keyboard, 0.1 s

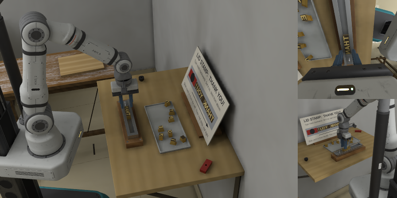R -155 1162 1351, 0 100 0, -99 0 -16, 28. Camera 1242, -3 64 77, 100 5 0

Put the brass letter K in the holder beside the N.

> d11 r4 s10 e9
